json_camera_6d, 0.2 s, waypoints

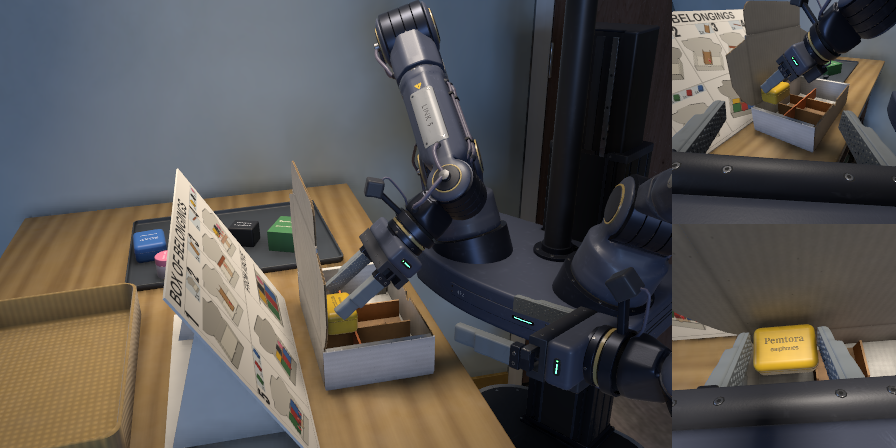R 6 104 935, -72 68 13, -19 -38 90, 63. L 187 111 761, -69 -20 70, 72 -19 67, 110. Base. Camera 586, -4 -92 -40
{"right": {"position": [0.006, 0.104, 0.935], "rotation": [-0.663, -0.630, -0.405, -0.189, -0.383, 0.904], "gripper": 0.063}, "left": {"position": [0.187, 0.111, 0.761], "rotation": [0.001, -0.963, -0.270, 0.723, -0.185, 0.665], "gripper": 0.110}, "base": [0.000, 0.000, 0.000]}

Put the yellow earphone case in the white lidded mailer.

{"right": {"position": [0.006, 0.110, 0.939], "rotation": [-0.662, -0.630, -0.406, -0.189, -0.384, 0.904], "gripper": 0.053}, "left": {"position": [0.187, 0.111, 0.761], "rotation": [0.001, -0.963, -0.268, 0.723, -0.185, 0.665], "gripper": 0.110}, "base": [0.000, 0.000, 0.000]}
